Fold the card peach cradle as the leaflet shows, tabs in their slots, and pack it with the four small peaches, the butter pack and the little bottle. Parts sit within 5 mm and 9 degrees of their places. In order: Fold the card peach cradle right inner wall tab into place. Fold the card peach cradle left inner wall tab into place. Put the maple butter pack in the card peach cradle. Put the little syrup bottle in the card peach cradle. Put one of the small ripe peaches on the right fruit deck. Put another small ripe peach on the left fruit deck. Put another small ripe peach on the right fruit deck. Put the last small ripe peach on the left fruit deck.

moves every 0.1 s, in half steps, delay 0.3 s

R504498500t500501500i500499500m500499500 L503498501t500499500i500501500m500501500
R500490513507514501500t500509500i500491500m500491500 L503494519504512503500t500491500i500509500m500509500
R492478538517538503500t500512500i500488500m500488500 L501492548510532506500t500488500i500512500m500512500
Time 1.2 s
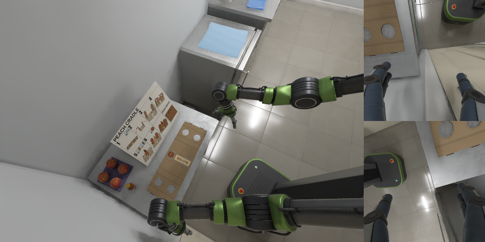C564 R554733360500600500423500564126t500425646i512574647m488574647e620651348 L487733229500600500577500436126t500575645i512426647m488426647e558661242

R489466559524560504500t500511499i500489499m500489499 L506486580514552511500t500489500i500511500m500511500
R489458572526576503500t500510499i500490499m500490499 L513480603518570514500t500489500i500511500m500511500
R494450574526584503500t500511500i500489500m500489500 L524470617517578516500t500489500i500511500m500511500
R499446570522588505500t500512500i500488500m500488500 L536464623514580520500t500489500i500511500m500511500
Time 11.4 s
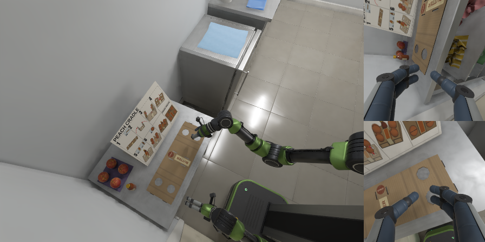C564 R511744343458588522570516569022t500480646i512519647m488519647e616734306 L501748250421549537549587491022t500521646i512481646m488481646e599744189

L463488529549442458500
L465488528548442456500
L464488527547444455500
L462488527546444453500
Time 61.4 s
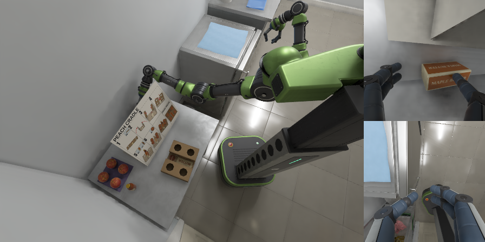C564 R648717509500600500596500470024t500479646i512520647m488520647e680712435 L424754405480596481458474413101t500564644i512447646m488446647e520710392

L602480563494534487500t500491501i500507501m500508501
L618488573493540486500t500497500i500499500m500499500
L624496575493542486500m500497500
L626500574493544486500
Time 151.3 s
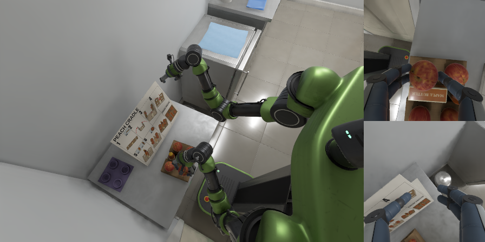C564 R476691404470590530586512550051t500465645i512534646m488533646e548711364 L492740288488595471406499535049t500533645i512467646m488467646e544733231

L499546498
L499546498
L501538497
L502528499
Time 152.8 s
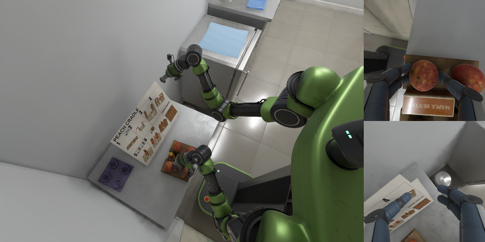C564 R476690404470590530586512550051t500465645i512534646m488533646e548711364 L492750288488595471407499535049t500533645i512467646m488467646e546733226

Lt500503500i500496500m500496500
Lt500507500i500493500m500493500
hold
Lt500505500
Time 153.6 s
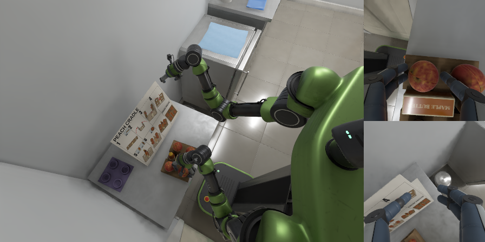C564 R476691404470590530586512550051t500465645i512534646m488533646e548711364 L492750288488595471406499535065t500541645i512459647m488459647e546733226

L499450503504492500500t500502500
L493432499513478503500t500501500
L482430491523458506500t500499500
L471442483534442510500t500499500
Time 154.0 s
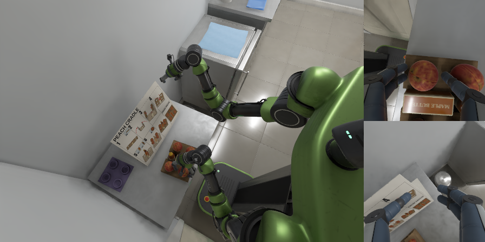C564 R476691404470590530586512550051t500465645i512534646m488533646e548711364 L492749288488595471407499535067t500543645i512459646m488458647e545733226

L463460476540430514500
L457474472543426515500
L455482471546424516500
L453486472546426517500
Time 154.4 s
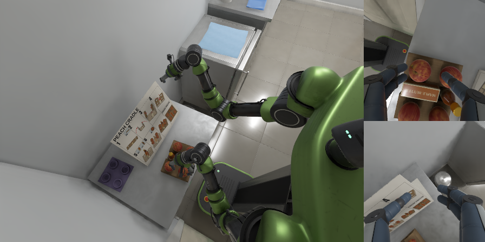C564 R476691404470590530586512550051t500465645i512534646m488533646e548711364 L490740288490597477403495522068t500543645i512459646m488458647e543733231

L452488475548426516500
L453488476551428517500
L455490480553428516500
L455492482554430516500
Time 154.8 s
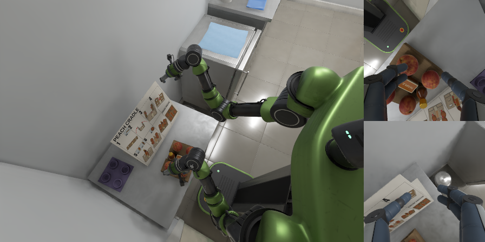C564 R476690404470590530586512550051t500465645i512534646m488533646e548711364 L482735284487599500405487473067t500543645i512459646m488458647e543733230

L455492486556430515500
L459494489557432512500
L463496493560434508500
L467498496561434506500
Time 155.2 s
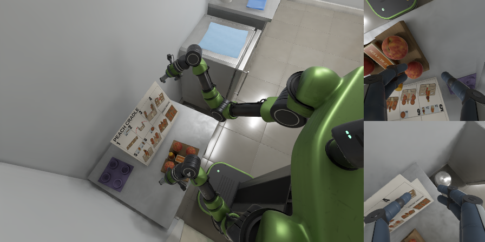C564 R476691404470590530586512550051t500465645i512534646m488533646e548711364 L475734282476595518421491439067t500543645i512459646m488458647e546733227

L469500500562436503500
L473502500563436500500
L476504501564436498500
L478504500564434495500
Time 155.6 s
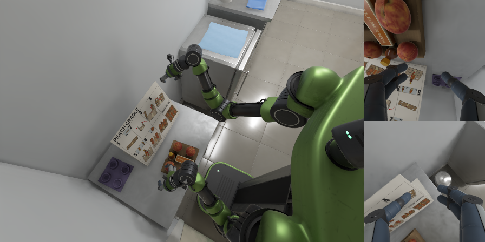C564 R476690404470590530586512550051t500465645i512534646m488533646e548711364 L467733281458583537454515413067t500543645i512459646m488458647e548733224

L479506497563434491500
L479508494561434488500
L479510493560432486500
L479512490557432485500
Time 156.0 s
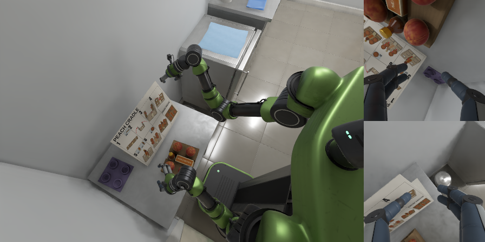C564 R476690404470590530586512550051t500465645i512534646m488533646e548711364 L463733281444570545482543412067t500543645i512458646m488458647e551733222

L478512486556430483500
L479514484554430482500
L477514480553428481500
L476514478550428480500
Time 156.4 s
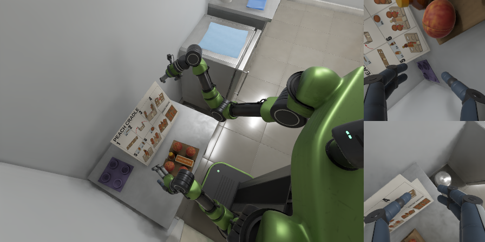C564 R476690404470590530586512550051t500465645i512534646m488533646e548711364 L459734281430557543520573435067t500543645i512458646m488458647e553733221

L475514477550428480500
L472514476548426479500
L472512476548426479500
L472512474548426479500
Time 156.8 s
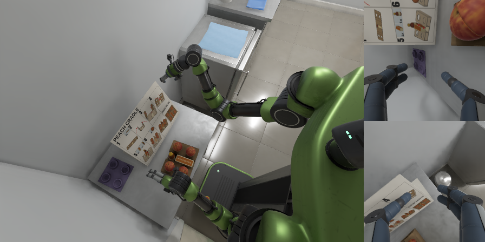C564 R476690404470590530586512550051t500465645i512534646m488533646e548711364 L455737278421554529547584472067t500543645i512458646m488458647e552733222

L472510474547426477500
L472510476547426477500
L473508477546426475500
L474506479546424475500
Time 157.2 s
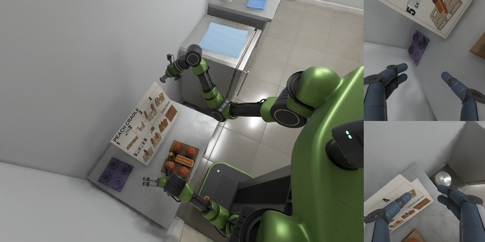C564 R476690404470590530586512550051t500465645i512534646m488533646e548711364 L450739273419558510559579517067t500543645i512458646m488458647e550733225

L475504481546426475500
L475502486545426473500
L477500489547428473500
L477496494546428471500
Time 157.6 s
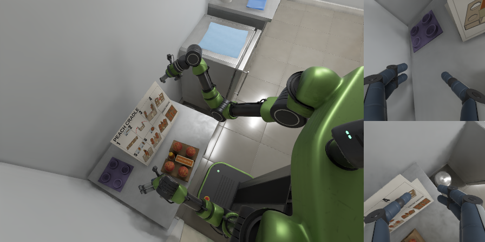C564 R476690404470590530586512550051t500465645i512534646m488533646e548711364 L445741269426567494552562559067t500543645i512458646m488458647e545733228

L477492498548430470500
L477490503548430470500
L478486504548434470500
L479482508545440469500
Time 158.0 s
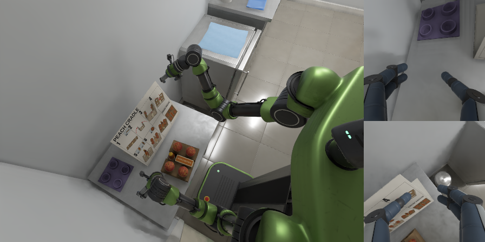C564 R476690404470590530586512550051t500465645i512534646m488533646e548711364 L441741267442580485528536589067t500543645i512458646m488458647e538733231

L487484509535456476500
L492488506522472485500
hold
L502498499504496498500
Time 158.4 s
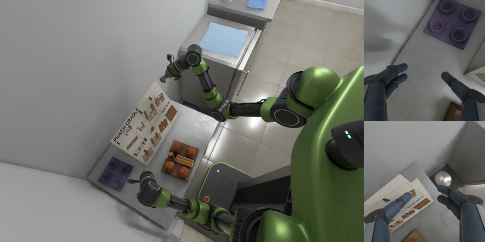C564 R476690404470590530586512550051t500465645i512534646m488533646e548711364 L438740268462592490496509600067t500543645i512458646m488458647e530732233

hold
hold
hold
hold
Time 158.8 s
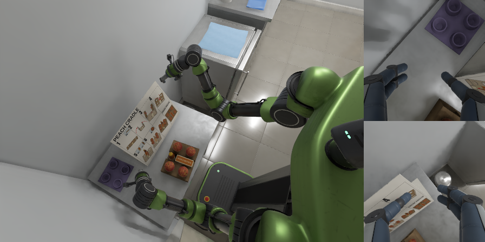C564 R476690404470590530586512550051t500465645i512534646m488533646e548711364 L437739269469595495484500599067t500543645i512458646m488458647e527731233

hold
hold
L502498499
hold
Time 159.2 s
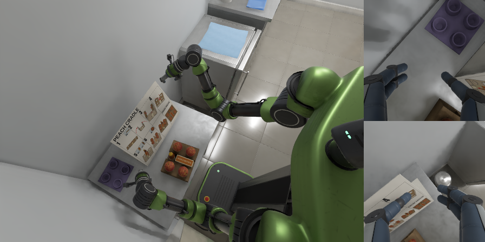C564 R476690404470590530586512550051t500465645i512534646m488533646e548711364 L437739269469595495484500599067t500543645i512458646m488458647e527731233

hold
hold
hold
hold
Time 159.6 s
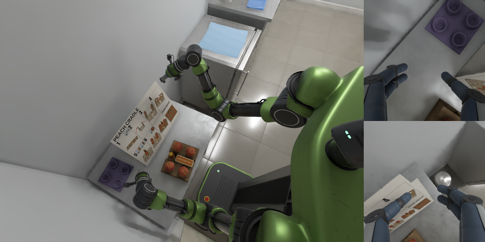C564 R476690404470590530586512550051t500465645i512534646m488533646e548711364 L437739269469595495485500599067t500543645i512458646m488458647e527731233

done
